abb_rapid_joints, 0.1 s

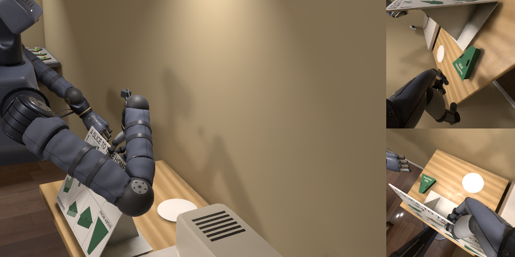R joints 54 42 -52 130 86 -96 79, 320 -73 266, -67 28 -69, 74 23 -63, 0, tips 15 37 124, 20 50 125, 4 49 124, -12 48 121, -27 49 109. L joints 68 90 -104 133 48 -25 -28, 382 298 132, 47 22 -86, -22 97 12, 31, tips 16 -15 107, 16 -79 108, 6 -43 75, -10 -41 66, -21 -39 59. Torso joints 835. Camera 0 -1330 926, 40 83 -39, 91 -41 6
T_ROB_R: MoveAbsJ [53.9,42.1,-52.0,129.8,86.3,-95.7,78.6], vmax, fine, tool0;
T_ROB_R: g_MoveTo 0.0;
T_ROB_R: Set_thumb [15.0,37.3,124.0];
T_ROB_R: Set_index [20.0,50.2,125.4];
T_ROB_R: Set_middle [3.7,49.3,124.4];
T_ROB_R: Set_ring [-11.8,48.0,121.4];
T_ROB_R: Set_little [-27.5,49.4,109.5];
T_ROB_L: MoveAbsJ [67.5,90.0,-103.9,132.7,47.8,-24.7,-28.1], vmax, fine, tool0;
T_ROB_L: g_MoveTo 30.9;
T_ROB_L: Set_thumb [16.1,-15.2,107.2];
T_ROB_L: Set_index [15.8,-78.7,108.0];
T_ROB_L: Set_middle [6.4,-43.4,74.6];
T_ROB_L: Set_ring [-10.0,-40.6,66.2];
T_ROB_L: Set_little [-21.1,-39.2,59.4];
Set_torso [834.7];

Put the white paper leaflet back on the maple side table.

T_ROB_R: MoveAbsJ [52.1,42.4,-53.0,129.2,84.5,-94.3,77.6], vmax, fine, tool0;
T_ROB_R: Set_thumb [17.9,67.2,110.1];
T_ROB_R: Set_index [19.2,30.9,115.5];
T_ROB_R: Set_middle [4.8,41.6,120.3];
T_ROB_R: Set_ring [-11.4,45.7,120.4];
T_ROB_R: Set_little [-27.4,49.4,109.5];
T_ROB_L: g_MoveTo 30.8;
T_ROB_L: Set_thumb [15.4,-14.8,107.2];
T_ROB_L: Set_index [15.9,-78.1,108.0];
T_ROB_L: Set_middle [6.4,-43.5,73.8];
T_ROB_L: Set_ring [-10.0,-40.7,65.9];
T_ROB_L: Set_little [-21.6,-39.3,58.9];
